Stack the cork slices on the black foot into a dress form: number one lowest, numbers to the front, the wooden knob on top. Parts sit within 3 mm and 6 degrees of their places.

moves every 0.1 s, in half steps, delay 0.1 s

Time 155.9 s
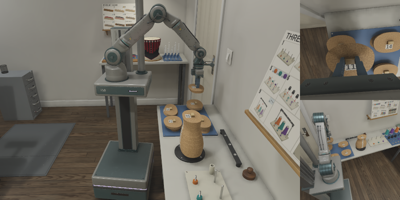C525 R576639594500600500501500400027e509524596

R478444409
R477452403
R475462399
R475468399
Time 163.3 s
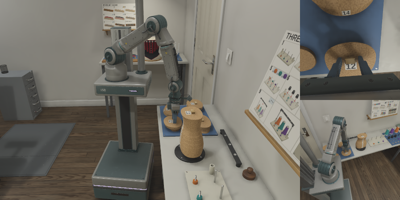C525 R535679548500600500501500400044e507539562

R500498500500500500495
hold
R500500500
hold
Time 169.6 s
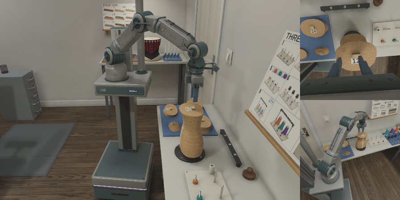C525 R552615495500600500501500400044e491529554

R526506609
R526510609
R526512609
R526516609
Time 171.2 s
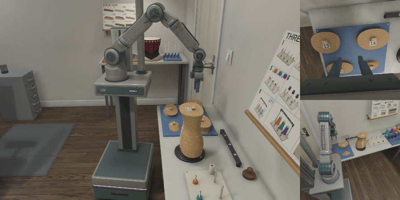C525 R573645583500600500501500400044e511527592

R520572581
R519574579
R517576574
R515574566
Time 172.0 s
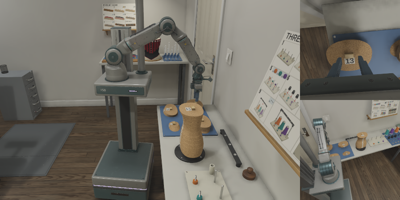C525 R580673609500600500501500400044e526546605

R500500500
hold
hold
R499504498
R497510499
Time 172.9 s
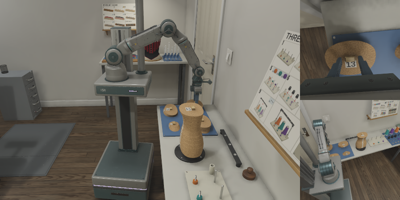C525 R580678610500600500501500400044e528549606

hold
hold
R498500501500500500495
hold
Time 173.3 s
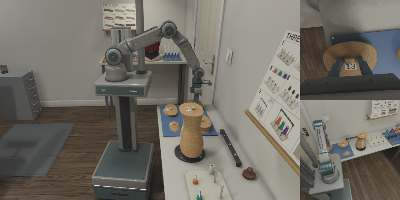C525 R580679609500600500501500400044e528550606

hold
R500500500
R500500500500500500480
hold
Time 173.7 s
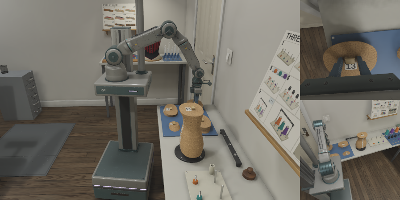C525 R580679610500600500501500400027e528550606

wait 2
R500498500
R500488500
R500470500
R499444498
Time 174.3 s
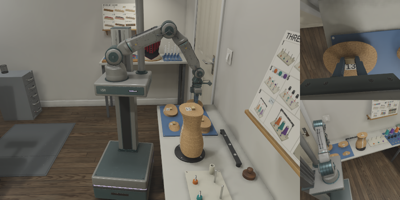C525 R580678610500600500501500400027e527548606

R498420496
R496404486
R493400475
R490402460
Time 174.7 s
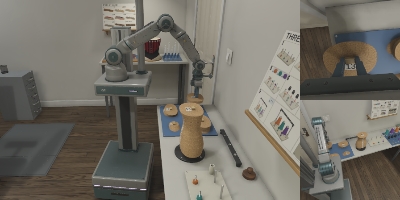C525 R579660607500600500501500400027e519535604

R488406450
R486412441
R485418434
R482424427
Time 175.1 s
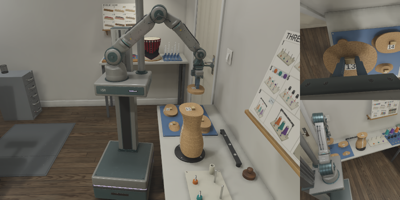C525 R576640596500600500501500400027e509523597

R481430421
R478438415
R479444411
R477452407e471484471
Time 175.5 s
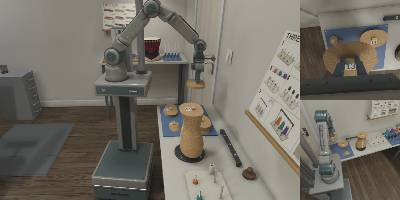C525 R572626579500600500501500400027e500517589

R477460403e476488472
R476466401
R475472399
R474478397
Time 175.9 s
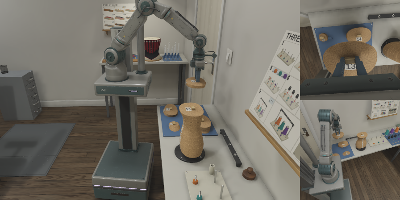C525 R567618558500600500501500400027e495515582

R474480397
R474484395
R474486395
R472490396
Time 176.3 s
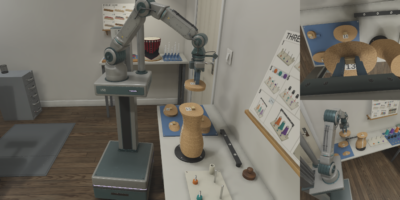C525 R562614536500600500501500400027e492517572

R474492397
R474496397
R474498395
R474502395
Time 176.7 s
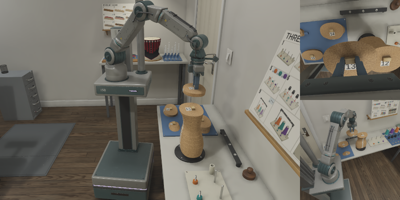C525 R556612513500600500501500400027e491523561

R474504397
R476510405e505546454
R477516418
R486518445
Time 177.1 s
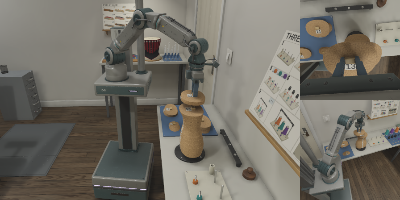C525 R551614492500600500501500400027e492533551

R493516470
R497510488
hold
hold
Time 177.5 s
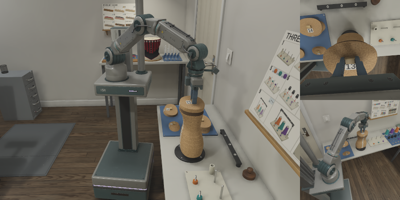C525 R549617486500600500501500400027e492536548

hold
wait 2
R498504501
R498508501
R500510500
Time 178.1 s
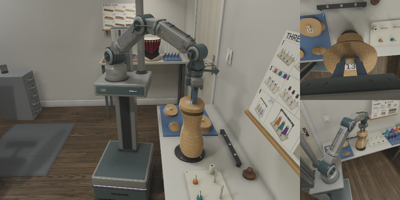C525 R549617486500600500501500400027e492536548

R500510500
R500512500
R498512501
R498510501
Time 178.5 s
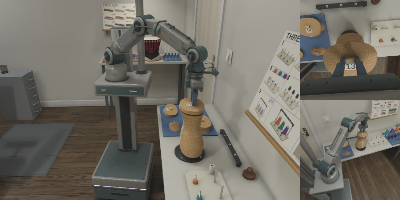C525 R549620486500600500501500400027e492537548

R500506500
hold
hold
R500502500500500500517
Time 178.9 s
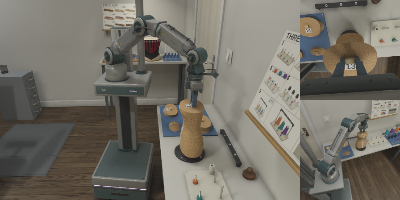C525 R549621486500600500501500400027e492537547

hold
hold
hold
R498498501
R498488501
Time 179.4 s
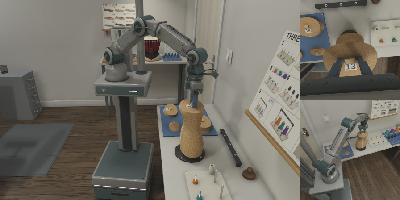C525 R549621486500600500501500400044e492537547

R501474502
R503458507
R508448518
R520454544
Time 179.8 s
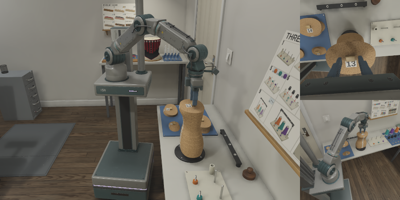C525 R550615487500600500501500400044e492534550

R532472569
R540492587
R544508594
R543524593
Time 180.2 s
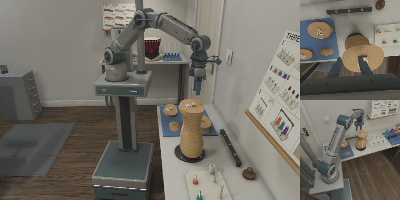C525 R557610502500600500501500400044e494527559

R541538589
R539550585
R538560582
R534568574
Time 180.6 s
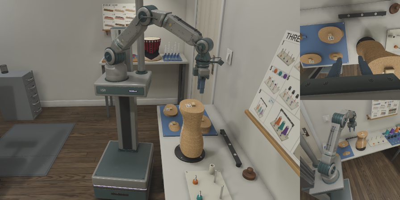C525 R566619521500600500501500400044e499527566

R531576567
R529582562
R527586558e540532519
R522590552e543538517
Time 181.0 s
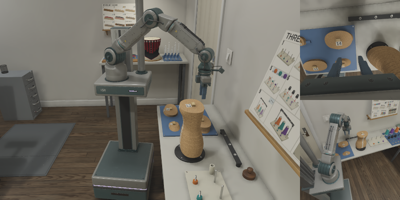C525 R573636535500600500501500400044e507533570

R519592546
R518596538
R516598534
R513594527
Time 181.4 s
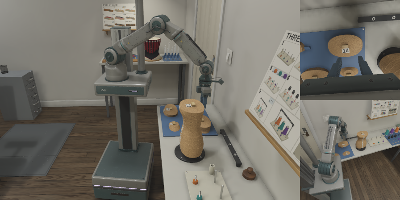C525 R577657545500600500501500400044e516544571

R507584521
R504560509
R502536504
R500516500
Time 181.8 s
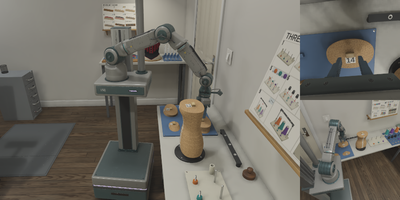C525 R579672548500600500501500400044e521553571

R498504501
hold
hold
R500504500
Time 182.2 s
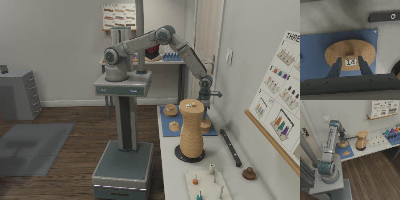C525 R579674548500600500501500400044e521553571

R500510500
R500518500
R500522500
R500520500
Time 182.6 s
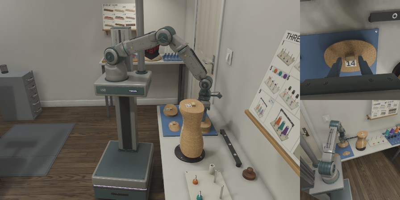C525 R579676548500600500501500400044e522556570

R500514500
R500506500
hold
R500500500500500500495
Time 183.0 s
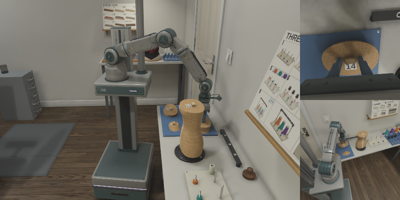C525 R579679548500600500501500400044e522557570

hold
hold
hold
R498498501500500500480
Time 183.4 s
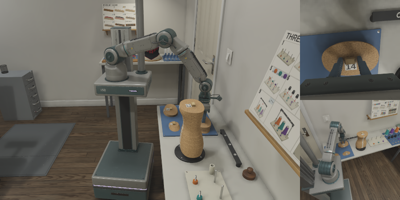C525 R579679548500600500501500400039e522557570

hold
hold
hold
R500498500
R500488500
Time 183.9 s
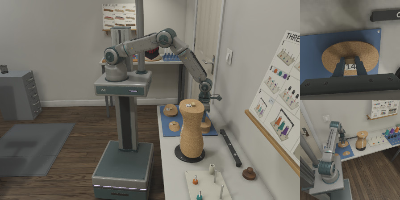C525 R579679548500600500501500400027e522557570

R500472500
R499448498
R498426496
R497408493
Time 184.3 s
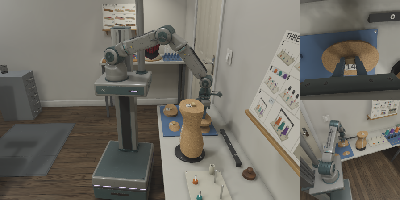C525 R579669548500600500501500400027e519550571

R494398487
R492396484
R491398485
R492398482
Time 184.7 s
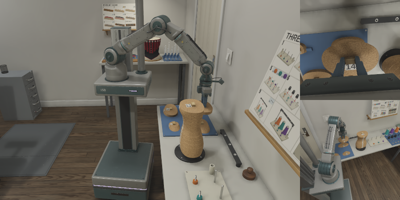C525 R577647545500600500501500400027e512537572

R490398478e465452510
R487400473e467456509
R486402469
R481406458
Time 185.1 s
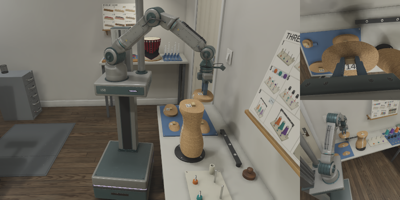C525 R575625540500600500501500400027e504527573

R476412449
R471426436
R466442426
R461462415
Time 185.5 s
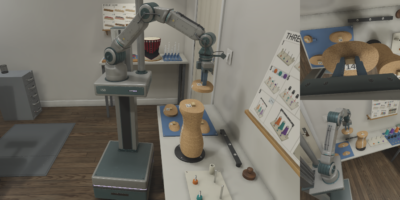C525 R568609527500600500501500400027e497523569

R455478408
R455490406
R456496406
R456502406
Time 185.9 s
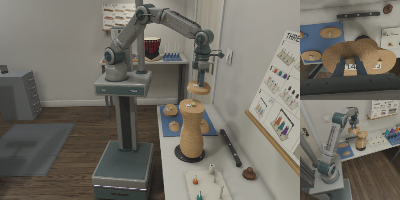C525 R559606507500600500501500400027e493526560

R455506406
R459514416
R465522430
R480526456
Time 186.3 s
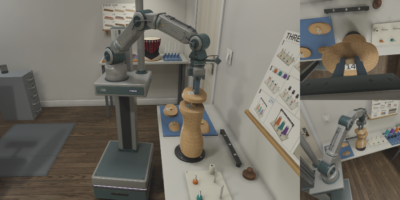C525 R551609488500600501501501400027e491533550

R491522480
R497512495
hold
hold
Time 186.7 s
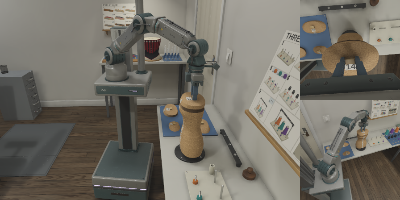C525 R549612486500600500501500400027e491535548

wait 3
R500502500
R500506500
R500510500
R500510500
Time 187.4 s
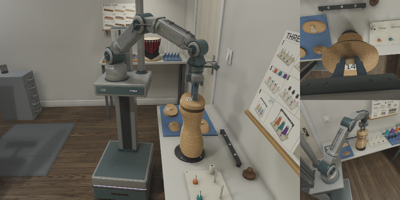C525 R549613486500600500501500400027e491535548

R501510502
R501510502
R498510501
R498508501
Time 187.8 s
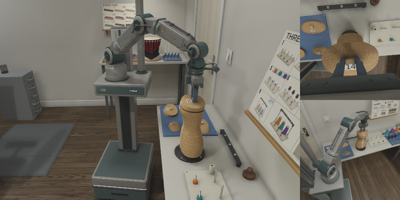C525 R550615486500600500501500400027e492536548

R500504500
R500502500
hold
hold
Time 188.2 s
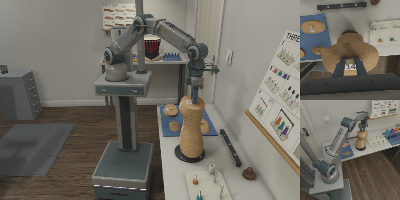C525 R550616486500600500501500400027e492536548

R500502500500500500517
hold
hold
hold
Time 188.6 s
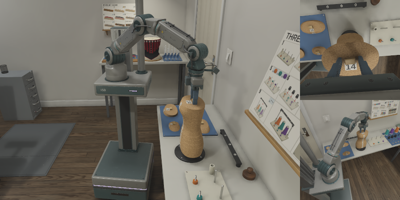C525 R550616486500600500501500400044e492536548

R500492500
R500480500
R498466505
R496456515
R494458536e491460533
